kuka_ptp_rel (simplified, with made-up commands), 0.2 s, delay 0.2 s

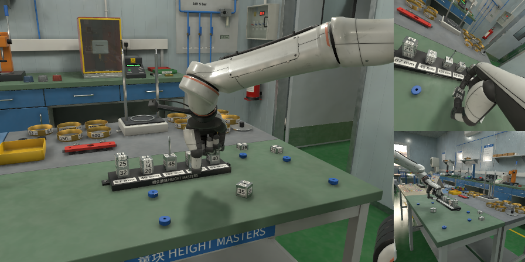R joints -36 -1 110 -56 69 59, 535 213 853, -2 0 -100, 90 -44 -2, 16, tips 24 42 154, 24 93 156, 9 64 89, -14 61 80, -31 60 72. Torso joints 267. Base. Camera -243 532 1219, 89 -36 -29, -38 -93 1

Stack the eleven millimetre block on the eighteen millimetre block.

PTP_REL {A1 5.51, A2 3.52, A3 -4.63, A4 7.56, A5 -6.22, A6 -11.98}
GRIP(0.8)
